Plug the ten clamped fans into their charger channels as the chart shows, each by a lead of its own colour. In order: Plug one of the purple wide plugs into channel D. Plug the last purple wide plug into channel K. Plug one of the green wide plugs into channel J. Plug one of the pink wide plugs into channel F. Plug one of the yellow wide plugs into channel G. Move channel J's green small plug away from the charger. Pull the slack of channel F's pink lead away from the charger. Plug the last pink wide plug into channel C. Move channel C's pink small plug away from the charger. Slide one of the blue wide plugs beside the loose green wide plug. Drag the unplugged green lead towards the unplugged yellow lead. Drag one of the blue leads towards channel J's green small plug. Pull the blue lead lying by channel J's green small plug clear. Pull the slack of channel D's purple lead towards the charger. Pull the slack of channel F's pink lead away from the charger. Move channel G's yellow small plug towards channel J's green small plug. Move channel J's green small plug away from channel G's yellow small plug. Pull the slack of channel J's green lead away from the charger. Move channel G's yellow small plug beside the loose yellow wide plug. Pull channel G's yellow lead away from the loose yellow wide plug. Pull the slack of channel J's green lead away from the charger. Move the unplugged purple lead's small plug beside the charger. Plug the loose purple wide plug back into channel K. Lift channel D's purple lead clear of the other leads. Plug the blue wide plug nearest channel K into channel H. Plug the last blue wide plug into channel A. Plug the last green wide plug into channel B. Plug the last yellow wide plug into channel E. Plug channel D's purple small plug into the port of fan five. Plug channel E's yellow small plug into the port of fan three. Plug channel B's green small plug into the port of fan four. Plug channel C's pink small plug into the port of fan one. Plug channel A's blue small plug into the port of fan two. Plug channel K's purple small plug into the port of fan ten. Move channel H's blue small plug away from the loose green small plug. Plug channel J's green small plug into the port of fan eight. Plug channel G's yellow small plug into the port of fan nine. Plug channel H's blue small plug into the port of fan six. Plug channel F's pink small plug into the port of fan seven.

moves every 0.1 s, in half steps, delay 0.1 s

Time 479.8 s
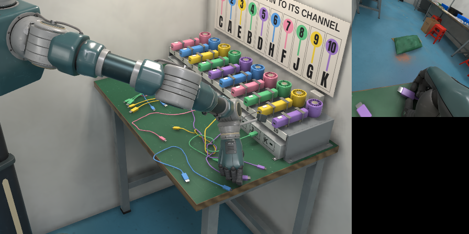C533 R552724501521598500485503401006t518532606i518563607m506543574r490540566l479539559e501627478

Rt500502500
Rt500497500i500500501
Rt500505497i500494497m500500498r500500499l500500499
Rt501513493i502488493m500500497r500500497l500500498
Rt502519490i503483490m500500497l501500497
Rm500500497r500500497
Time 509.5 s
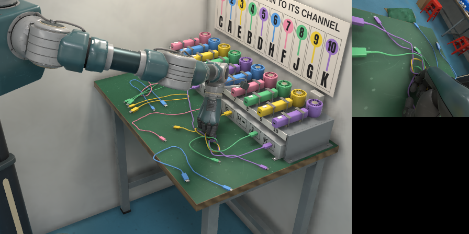C533 R535720559505598517472518406002t518535604i518560605m507544572r490540564l479539558e500633513

R490454501502530508500t500494502i499504503m500500502r500500503l500500502
R487456504503532510500t499492504r500500503l500499502
R482468510503532510500r500500503
R477478515502532508500m499500503r500501503l500500501
R472490519502532508500t500499500l500500501
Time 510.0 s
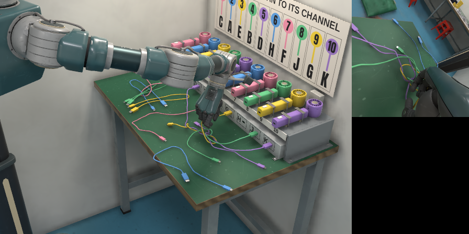C533 R532710561503598518446517418006t518532606i518562608m507543574r490540566l479539559e501630511

R471492521502534508500r500500501
R471494521502534508500m500501501r500500499
R475494520502530508500
R483496512501518504500m500501500
hold
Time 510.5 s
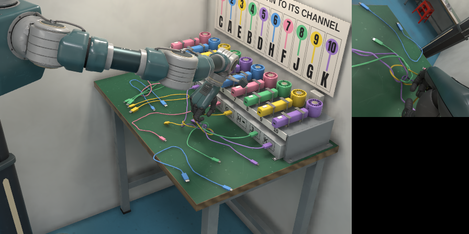C533 R527709566502598519424514436007t518531606i518563608m506543575r490540567l479539559e501632512

hold
Rm500501500
hold
hold
hold
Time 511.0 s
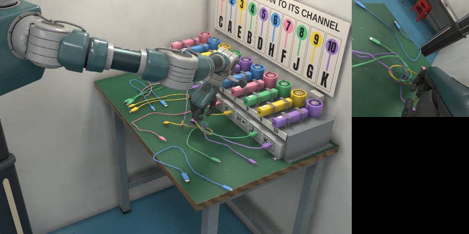C533 R526709566502598519424514437007t518531606i518563608m506544574r490540567l479539559e501632512

Rm501500500
hold
hold
hold
hold
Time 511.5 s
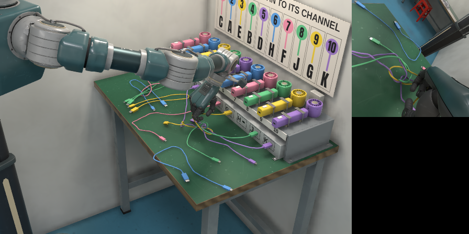C533 R526709566502598519424514437007t518531606i518563608m507544574r490540567l479539559e501632512

Rm499501501
hold
hold
hold
hold
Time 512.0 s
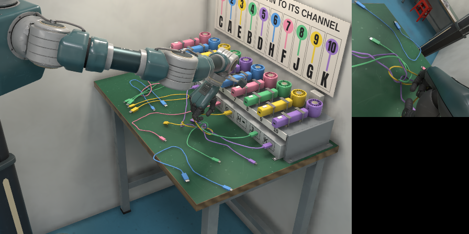C533 R526709566502598519424514437007t518531606i518563608m506544574r490540567l479539559e501632512

R495486497498500499500t500497500i500503500
R492474494495502497500
R488462487488504495500
R482460482481506493500m500499500
R481458479476506490500
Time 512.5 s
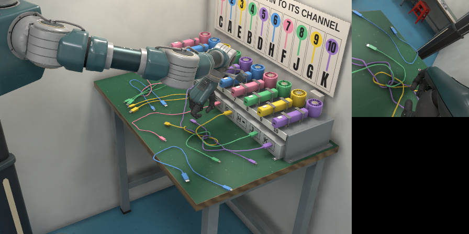C533 R525703564505599513423512438011t518529606i518565608m506544575r490540567l479539559e502630510

R479464479474506491500
R485476486482504495500
R492490494
hold
hold
